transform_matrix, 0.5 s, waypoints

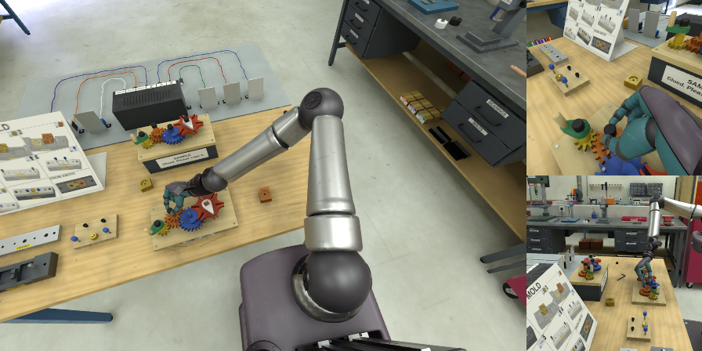R 395 398 92, -38 49 -79, 79 61 0, 7, tips 16 31 124, 16 60 125, 7 45 62, -10 42 56, -22 41 51. Base. Camera 11 143 836, 53 -9 -85, -17 -99 0
matrix: -0.482 0.791 -0.376 0.395 0.624 0.611 0.487 0.398 0.615 0.000 -0.788 0.092; gripper: 0.007; thumb: 0.016 0.031 0.124; index: 0.016 0.060 0.125; middle: 0.007 0.045 0.062; ring: -0.010 0.042 0.056; little: -0.022 0.041 0.051
base: 0.000 0.000 0.000

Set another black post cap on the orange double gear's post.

matrix: -0.482 0.792 -0.374 0.395 0.625 0.610 0.488 0.398 0.615 0.001 -0.789 0.091; gripper: 0.005; thumb: 0.015 0.030 0.124; index: 0.016 0.061 0.125; middle: 0.006 0.044 0.063; ring: -0.011 0.043 0.056; little: -0.021 0.041 0.051
